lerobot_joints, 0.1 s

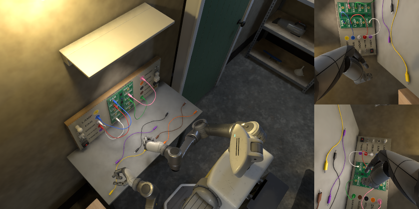R joints 41 9 -77 114 -29 -102 14, 526 60 170, 69 -49 -53, 64 76 13, 9, tips 16 33 134, 17 69 135, 7 47 80, -11 43 71. L joints -3 54 -36 140 -27 -73 14, 488 364 157, 51 66 -55, -83 54 -14, 9, tips 16 -33 134, 17 -69 136, 7 -47 80, -11 -43 71. Torso joints 809. Base. Camera 113 529 1492, 35 -43 -83, -72 -69 6
{"right_j1.pos": 41.4, "right_j2.pos": 9.4, "right_j3.pos": -76.5, "right_j4.pos": 114.2, "right_j5.pos": -28.8, "right_j6.pos": -101.8, "right_j7.pos": 14.5, "right_grip.pos": 9, "right_thumb_x.pos": 15.6, "right_thumb_y.pos": 32.5, "right_thumb_z.pos": 134.3, "right_index_x.pos": 16.6, "right_index_y.pos": 68.8, "right_index_z.pos": 135.2, "right_middle_x.pos": 6.9, "right_middle_y.pos": 47.2, "right_middle_z.pos": 80.2, "right_ring_x.pos": -10.7, "right_ring_y.pos": 43.4, "right_ring_z.pos": 71.4, "left_j1.pos": -3.3, "left_j2.pos": 54.3, "left_j3.pos": -35.5, "left_j4.pos": 139.7, "left_j5.pos": -26.8, "left_j6.pos": -73.1, "left_j7.pos": 14.2, "left_grip.pos": 9, "left_thumb_x.pos": 15.6, "left_thumb_y.pos": -32.6, "left_thumb_z.pos": 134.2, "left_index_x.pos": 16.7, "left_index_y.pos": -68.6, "left_index_z.pos": 135.8, "left_middle_x.pos": 7.1, "left_middle_y.pos": -47.4, "left_middle_z.pos": 79.7, "left_ring_x.pos": -10.6, "left_ring_y.pos": -43.4, "left_ring_z.pos": 71.2, "t1.pos": 808.6, "forward.pos": 0.0, "left.pos": 0.0, "turn_left.pos": 0.0}

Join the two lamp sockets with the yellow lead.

{"right_j1.pos": 40.5, "right_j2.pos": 5.4, "right_j3.pos": -77.2, "right_j4.pos": 105.8, "right_j5.pos": -29.2, "right_j6.pos": -103.9, "right_j7.pos": 16.5, "right_grip.pos": 9, "right_thumb_x.pos": 15.8, "right_thumb_y.pos": 32.2, "right_thumb_z.pos": 134.2, "right_index_x.pos": 16.2, "right_index_y.pos": 68.7, "right_index_z.pos": 135.1, "right_middle_x.pos": 6.8, "right_middle_y.pos": 47.4, "right_middle_z.pos": 80.3, "right_ring_x.pos": -10.7, "right_ring_y.pos": 43.5, "right_ring_z.pos": 70.9, "left_j1.pos": -0.8, "left_j2.pos": 49.4, "left_j3.pos": -37.8, "left_j4.pos": 135.0, "left_j5.pos": -29.2, "left_j6.pos": -81.9, "left_j7.pos": 12.8, "left_grip.pos": 9, "left_thumb_x.pos": 15.5, "left_thumb_y.pos": -32.2, "left_thumb_z.pos": 134.3, "left_index_x.pos": 16.4, "left_index_y.pos": -69.1, "left_index_z.pos": 135.4, "left_middle_x.pos": 7.0, "left_middle_y.pos": -47.3, "left_middle_z.pos": 79.5, "left_ring_x.pos": -10.6, "left_ring_y.pos": -43.3, "left_ring_z.pos": 71.0, "t1.pos": 808.9, "forward.pos": 0.0, "left.pos": 0.0, "turn_left.pos": 0.0}
